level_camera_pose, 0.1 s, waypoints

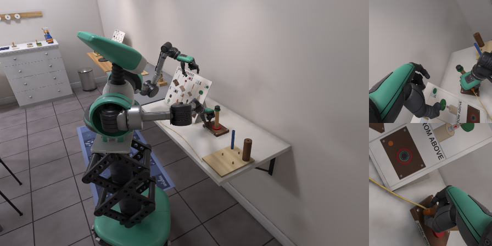R 121 806 1320, 28 96 -5, 51 -10 86, 7, tips 15 33 123, 16 66 124, 6 43 73, -10 40 65, -21 39 59. L 25 509 1425, 31 95 -5, -89 31 32, 43, tips 15 -7 120, 15 -87 121, 6 -43 75, -10 -40 66, -21 -39 60. Base. Camera 840, -2 52 86, 100 4 0
R530701580528596495551490586007t500500500i500500500m500500500r500500500l500500500 L506627606531595495411531532043t500500500i500500500m500500500r500500500l500500500 B500500500

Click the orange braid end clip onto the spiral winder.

R531698580523597489552498585000t501492502i499502501m500500501r500500501l500500501 L506627607531595494411531532044i500499500r500501500 B500500501
